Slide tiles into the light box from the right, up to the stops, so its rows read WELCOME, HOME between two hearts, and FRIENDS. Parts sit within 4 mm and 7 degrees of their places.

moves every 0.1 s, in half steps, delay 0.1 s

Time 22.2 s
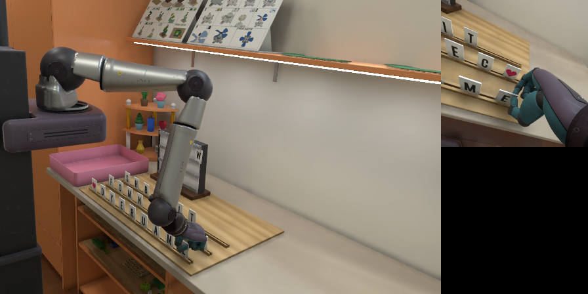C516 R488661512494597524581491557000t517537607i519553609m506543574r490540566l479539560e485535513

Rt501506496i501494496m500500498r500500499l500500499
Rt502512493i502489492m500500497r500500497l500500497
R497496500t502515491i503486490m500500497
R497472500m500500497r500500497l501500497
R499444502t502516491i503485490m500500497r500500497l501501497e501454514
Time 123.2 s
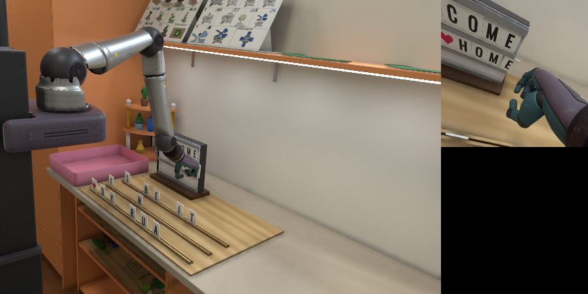C516 R470641611493597525581491558006t518532606i518562608m506543574r490540566l479539559e436509582

R366512510
R365512514
R368510517
R368510517
R368510517
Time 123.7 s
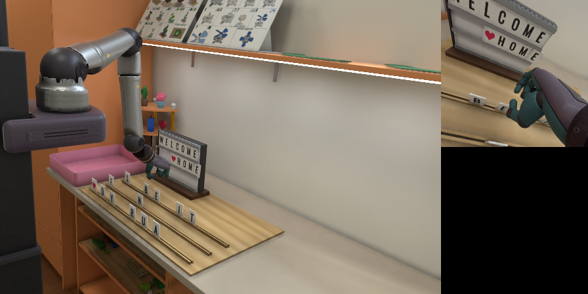C516 R442644613494597525581491558006t518532606i518562608m506543574r490540566l479539560e414511590

R365512517
R365512517
R367510518
R368510517e396508499
R368512517
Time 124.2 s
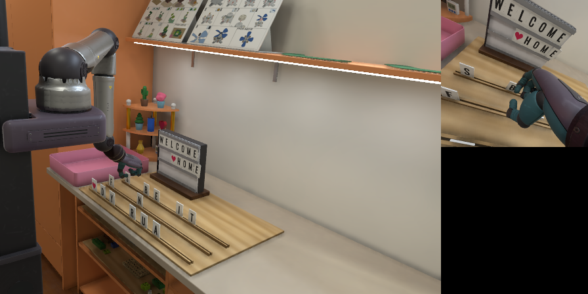C516 R413647617493597525581491558006t518532606i518562608m506543574r490540566l479539560e393513592

R368516517
R379520516
R402524511
R435522505
R467514501
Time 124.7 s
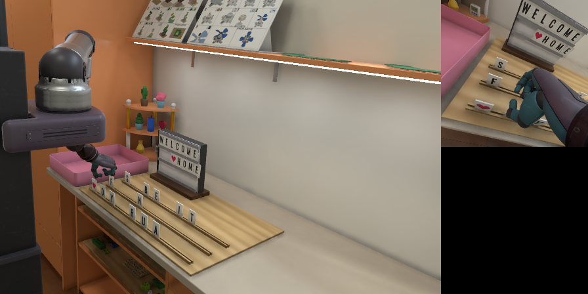C516 R388651621494597525581491558006t518532606i518562608m506543574r490540566l479539560e377518590

hold
hold
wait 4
R500498500
hold
hold
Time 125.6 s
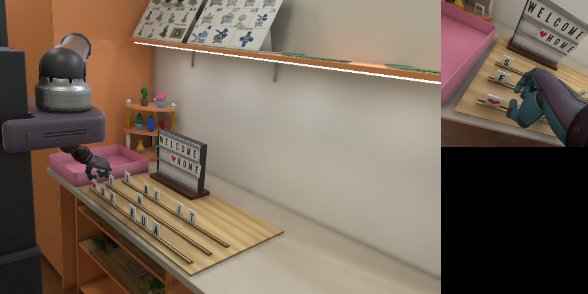C516 R385652622493597525581491558006t518532606i518562608m506543574r490540566l479539560e376519590

hold
R492516506
R483534514
R480550517
R484548513
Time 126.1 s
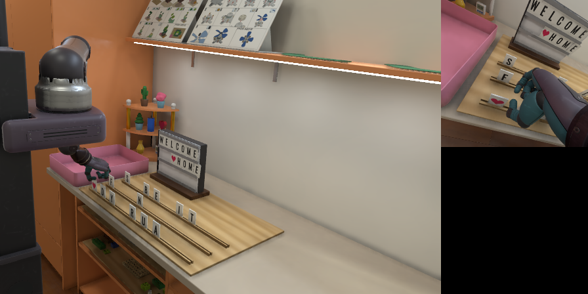C516 R383657624493597525581491558006t518532606i518562608m506543574r490540566l479539560e375523590

R490534505
hold
hold
Rt500505500i501495500
hold
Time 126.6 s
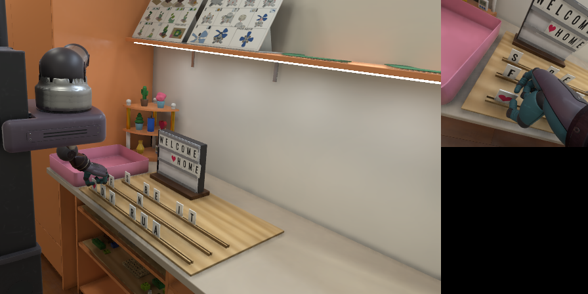C516 R382661625493597525581491558004t518533606i518561608m506543574r490540566l479539560e375528590

Ri501495500
Ri500495500
Ri500495500
Rt500501500i500495500
Rt500502500
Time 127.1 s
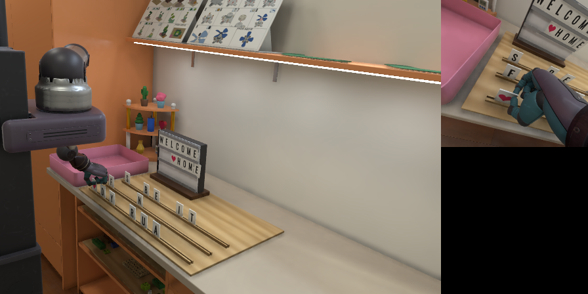C516 R382661625493597525581491558000t518537606i519554608m506543574r490540566l479539560e375528590

Rt500499500i500499500
Rt500505496i501495496m500500499r500500499l500500499
Rt501511493i502489492m500500497r500500497l501500497
R501494498t502515491i503486490
R501468498t502514492m500500497r500500497l501501497
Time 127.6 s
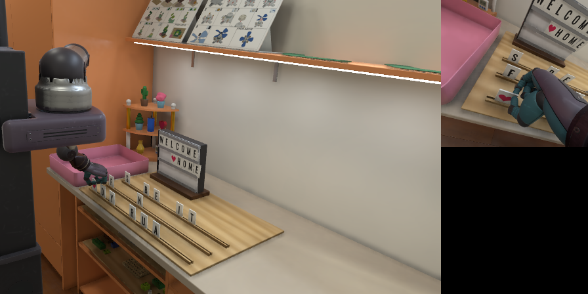C516 R382661625493597525581491558000t518538605i520552607m506543572r490540563l479539557e375528590

R504436498t502515491i502486490m500500497r500500497l501500498
R517404496m500500497l500500498
R539392491m500500497r500500497l500500498
R575410485m500500497l500500498
R608440481m500500497r500501497l500501498
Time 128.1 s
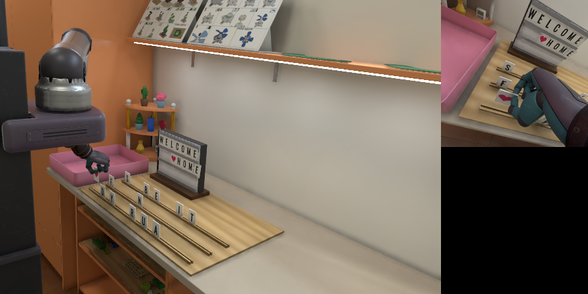C516 R387644624493597525581491558000t517538606i520552608m506544567r491540559l479540554e379510590

R632470478
R642486478m500501497l500501498e586484507
R643490477r499501499
R641492475
R643492474
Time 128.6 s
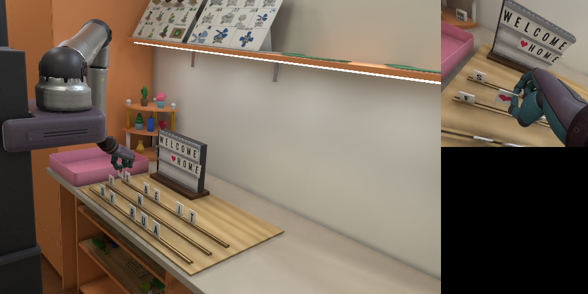C516 R417640620493597525581491558000t517538606i520552608m506544563r490542557l479541551e398506591

R644492475r500501499l500501499
R644492475
R641492475
R641490475
R641490475
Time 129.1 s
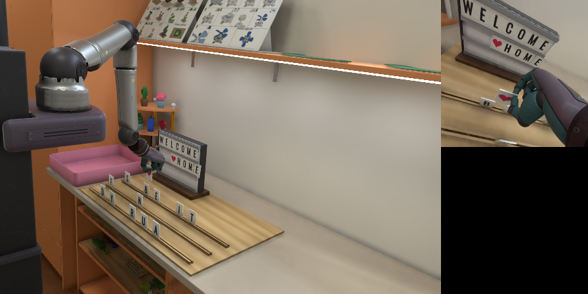C516 R447639616493597525581491558000t517538606i520552608m506545563r490542556l478542550e422505587

R641490475
R643492477
R643492480e591502451
R644492485
R640492505
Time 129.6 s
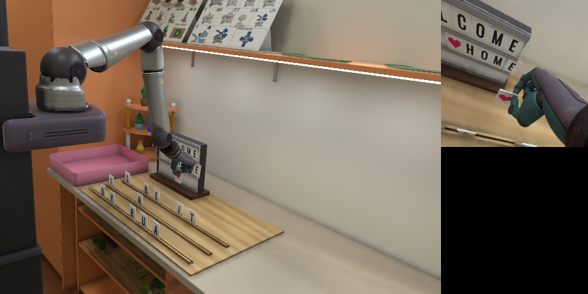C516 R478637612493597525581491558000t517538606i520552608m506545563r490542556l478542550e444505577

R629492528
R606494545
R579496549
R545496533
R520496517
